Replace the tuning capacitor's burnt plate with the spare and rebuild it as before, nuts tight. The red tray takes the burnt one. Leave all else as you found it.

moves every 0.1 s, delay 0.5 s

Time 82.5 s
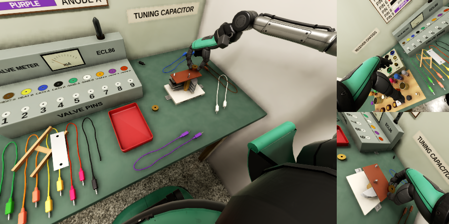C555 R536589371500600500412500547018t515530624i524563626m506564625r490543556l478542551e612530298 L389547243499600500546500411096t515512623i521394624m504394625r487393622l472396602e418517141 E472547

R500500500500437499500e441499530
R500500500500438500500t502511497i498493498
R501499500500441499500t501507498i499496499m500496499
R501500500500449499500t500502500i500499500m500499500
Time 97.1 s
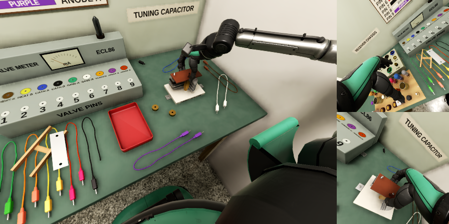C555 R527592362499600499454500589051t515513624i524579625m506579625r490540560l479540554e612530297 L389547243499600500546500411096t515512623i521394624m504394625r487393622l472396602e418517141 E472547

R500484500
R500483499r500501499l500500499
R500482500
R500482499
R498484497500503500500
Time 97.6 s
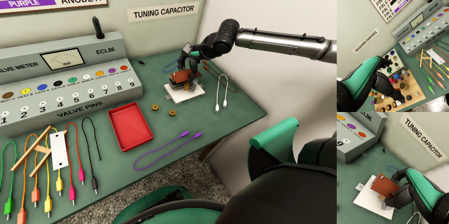C555 R527591362500600499454500589051t515513624i524579625m506579625r490541557l478541552e612530297 L389547243499600500546500411096t515512623i521394624m504394625r487393622l472396602e418517141 E472547

R495487493500507500500
R492491489500512500500e496493506
R489496485500515500500e493492509
R488500482500517500500e490491512
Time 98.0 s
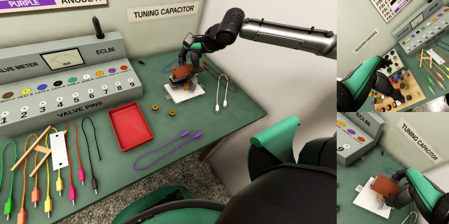C555 R527585362499600499454500589051t515513624i524579625m506579625r490542556l478542551e612530297 L389547243499600500546500411096t515512623i521394624m504394625r487393622l472396602e418517141 E472547

R487504480500518500500
R486506479500518500500
R485508478500518500500
R483511476500518500500
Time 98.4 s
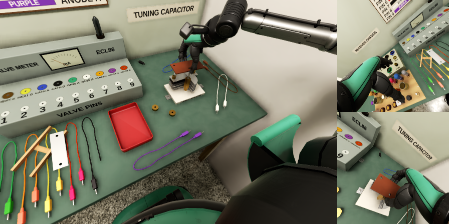C555 R525580360499600500462500592051t515513624i524579625m506579625r490542556l478541551e612529297 L389547243499600500546500411096t515512623i521394624m504394625r487393622l472396602e418517141 E472547

R482514474499518500500t500518497m500491498r499501500
R480519471499519500500e462490528
R480525470500518500500
R480532471500516499500
